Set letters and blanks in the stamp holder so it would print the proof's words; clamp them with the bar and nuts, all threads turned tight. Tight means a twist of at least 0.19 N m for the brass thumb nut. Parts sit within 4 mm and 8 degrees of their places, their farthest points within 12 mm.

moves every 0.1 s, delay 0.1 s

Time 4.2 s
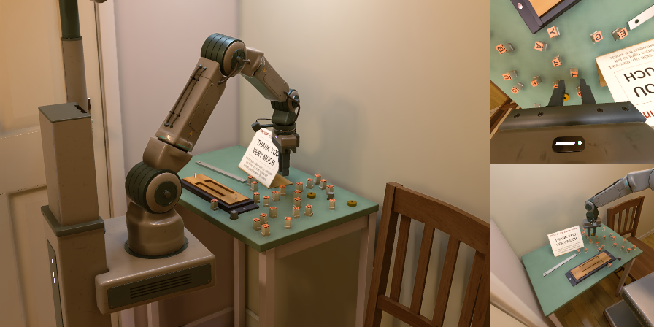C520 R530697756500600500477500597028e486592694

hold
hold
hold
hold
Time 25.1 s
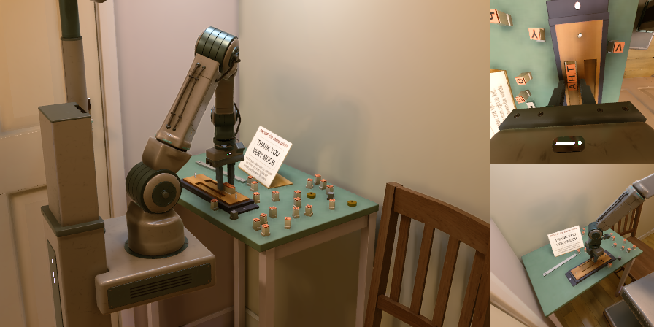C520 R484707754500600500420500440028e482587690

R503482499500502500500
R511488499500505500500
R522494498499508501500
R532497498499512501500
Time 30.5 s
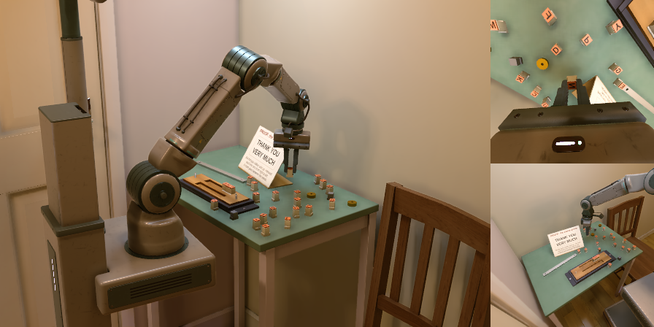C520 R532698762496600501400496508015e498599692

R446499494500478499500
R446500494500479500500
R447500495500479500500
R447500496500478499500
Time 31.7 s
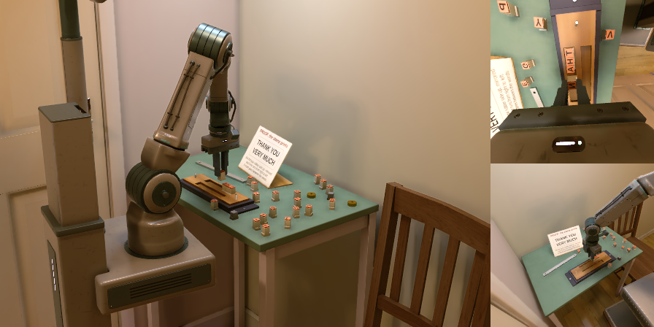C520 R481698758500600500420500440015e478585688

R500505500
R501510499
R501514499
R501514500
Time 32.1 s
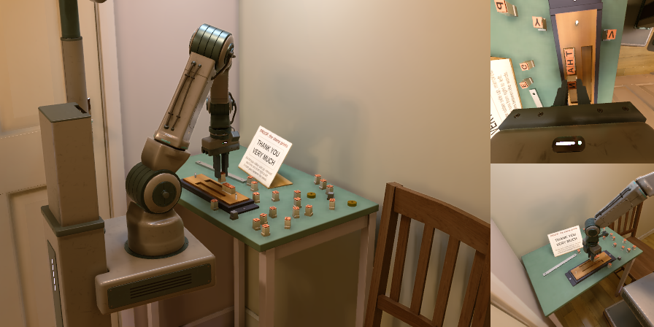C520 R481700758500600500420500440015e479585689

R501512500
R501509499
R501506499
R501504499
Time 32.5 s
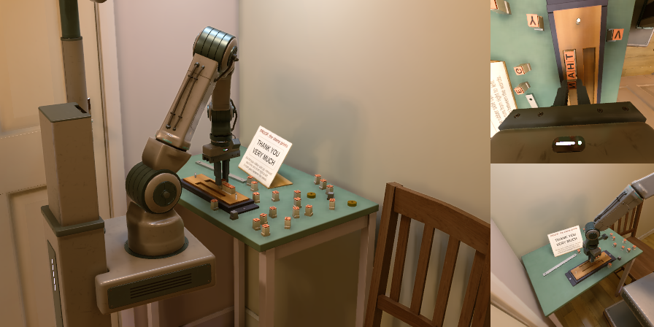C520 R481706757500600500420500440015e481588692

R501503499
hold
hold
hold
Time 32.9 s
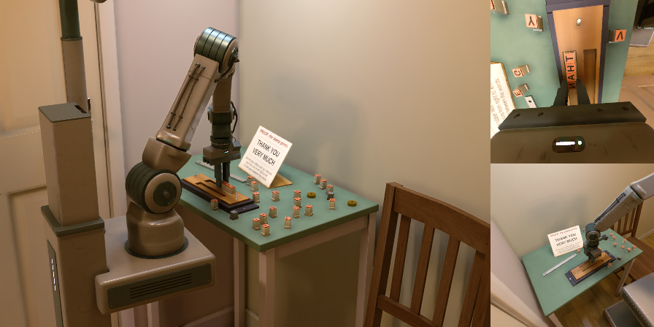C520 R482707757500600500420500440015e481588692

R501500499499499500513
hold
R500500500500500500500
hold
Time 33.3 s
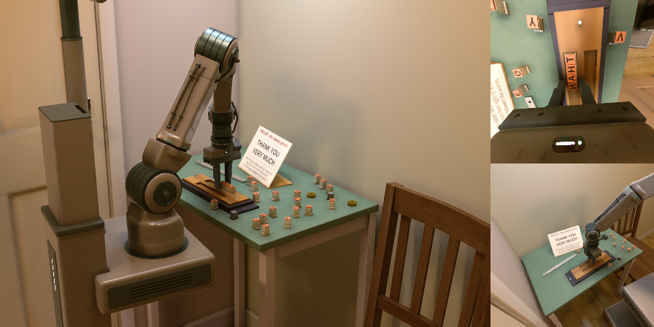C520 R482707757500600500421499439028e482588692

R500495500
R500485500
R504482500500502500500
R512488500500506500500
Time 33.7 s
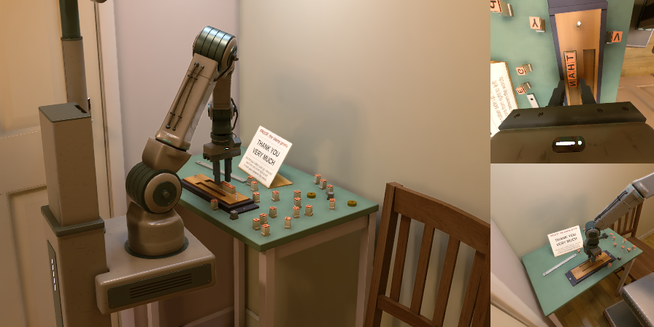C520 R482703757500600500420500440028e481587691

R524495501500512500500
R536497500500518500500
R544497500500523500500
R550498500500525500500e517508499
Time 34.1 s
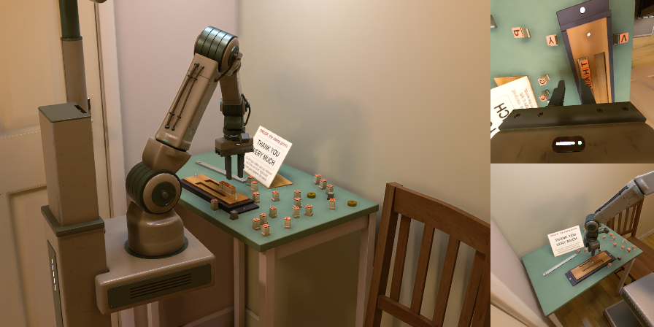C520 R494701757500600500409500458028e482587689

R552498501500526500500e518510500
R553499501500527499500e517511502
R552499501500527499500
R552500501500526500500
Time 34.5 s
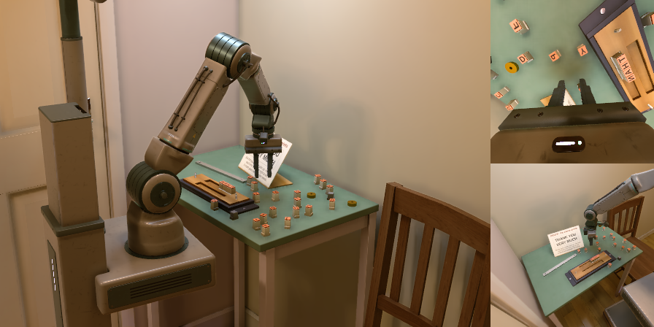C520 R516700757500600500400500496028e489591689

R553500501500526500500
R553501501500527499500
R552501501500527499500
R552502501501526499500
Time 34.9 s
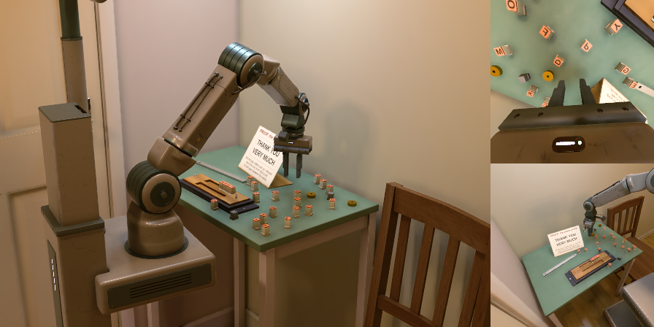C520 R539700758500600500407500536028e497598692

R551503501501525499500
R548504500500524500500
R539504501500520500500
R529505501500515499500
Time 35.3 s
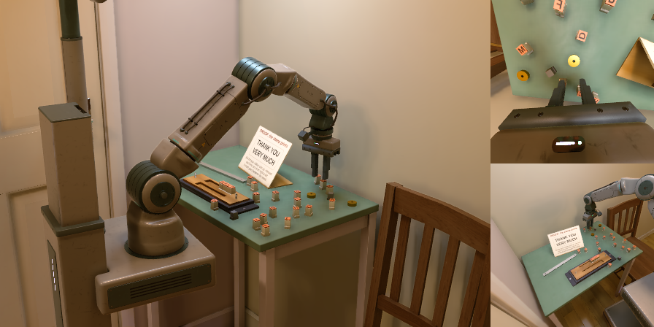C520 R561702758499600500426499567028e505608696

R517504500500509499500
hold
hold
R500499500
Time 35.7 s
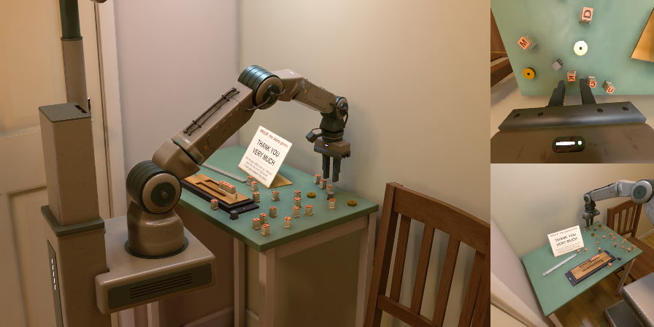C520 R567703758500600500434500575028e509614699

hold
hold
R500506499500501500500
R501512499500502500500
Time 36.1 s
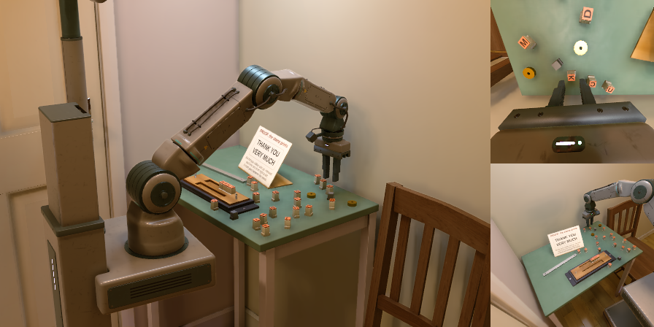C520 R567703758500600500434500575028e509614699

R501517499
R500517500500501500500
R500514500
R500509500
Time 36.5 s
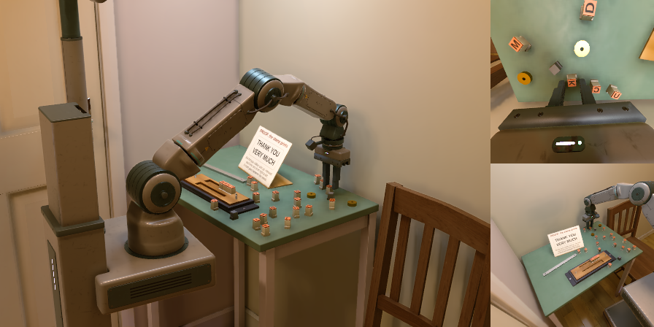C520 R567710758500600500435500576028e510616700

R500505499
hold
hold
hold
R500499500500500500484
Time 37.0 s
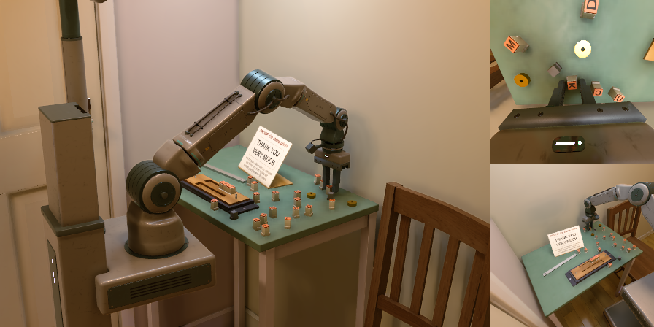C520 R567712758500600500436500576028e511617700

hold
hold
hold
R500496500
R500488500
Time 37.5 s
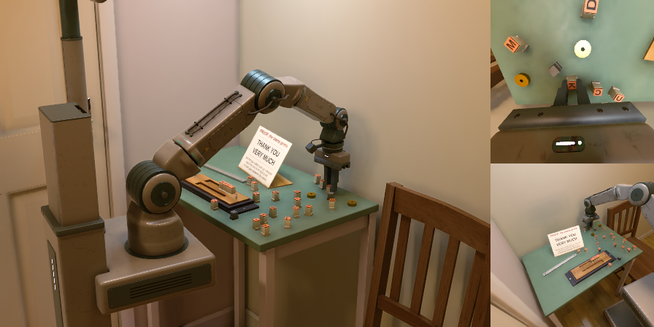C520 R567712758500600500436500576015e511617700

R500480500
R500474500
R495476500500498500500
R487484500500494500500
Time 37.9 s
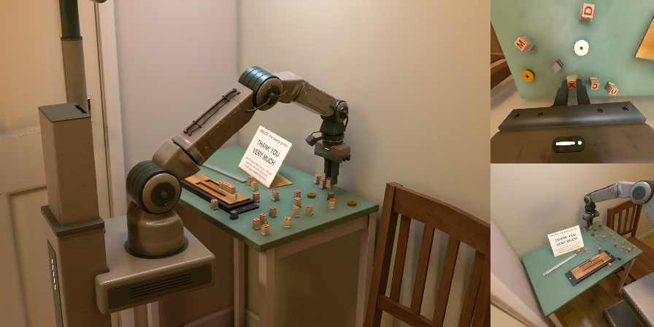C520 R567704758500600500436500576015e509614699

R475492501500488500500
R463495501500482500500
R453495501500477500500
R448496501500474501500
